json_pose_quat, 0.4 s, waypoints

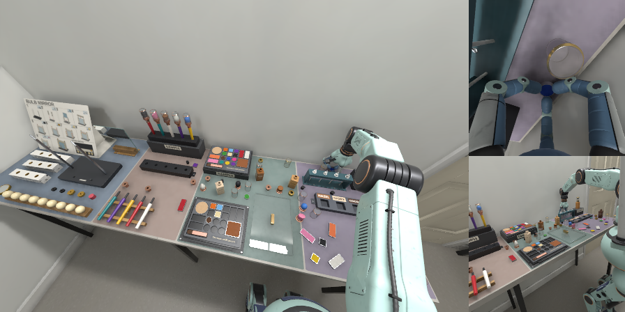R 653 -211 13, 4 -2 -100, 100 -1 4, 20, tips 0 -18 132, 16 9 132, -16 9 132. Base. Camera 49 224 713, 65 12 -75, 18 -98 0
{"arm": {"position": [0.653, -0.211, 0.013], "rotation": [0.019, 0.710, 0.704, 0.006], "gripper": 0.020, "thumb": [0.000, -0.018, 0.132], "index": [0.016, 0.009, 0.132], "middle": [-0.016, 0.009, 0.132]}, "base": [0.000, 0.000, 0.000]}

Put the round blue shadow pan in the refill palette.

{"arm": {"position": [0.647, -0.202, 0.079], "gripper": 0.005, "thumb": [0.000, -0.015, 0.131], "index": [0.012, 0.007, 0.130], "middle": [-0.012, 0.007, 0.130]}}
